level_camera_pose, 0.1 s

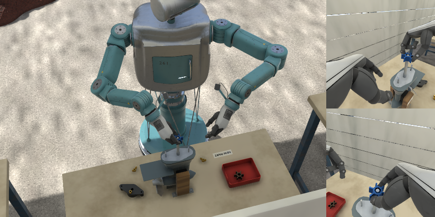R 13 1326 983, 53 84 10, 22 -2 -98, 13, tips 15 25 124, 15 62 125, 7 45 63. L 143 1333 1032, -57 82 6, 11 0 99, 28, tips 15 -17 124, 16 -77 126, 6 -44 74. Base. Camera 1711, -3 75 66, 100 4 0
R503832496553584510522498402013t500500500i500500500m500500500 L536833508443582506511500599028t500500500i500500500m500500500 B500500500

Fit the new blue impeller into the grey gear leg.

R503841496553584510522498402000t501506499i501494498m500499501
